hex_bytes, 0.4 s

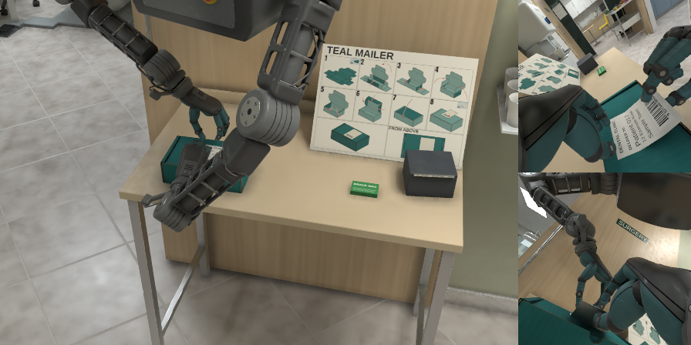R -163 903 1320, 19 42 88, 18 -90 39, 11, tips 15 28 124, 15 65 126, 6 43 74, -10 40 66. L -141 909 1415, 9 100 -3, -97 9 20, 27, tips 15 -26 124, 21 -68 125, 4 -68 126, -13 -69 121. Base. Camera 1807, -1 59 81, 100 1 0

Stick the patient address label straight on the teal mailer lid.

7FA80E818800800800FE180C8687E280E7907DF8028077ED8008007EC8337EC7F87D47FC81E8D87FE8537FF8017B18007FF7B18007FF7B3801800800800
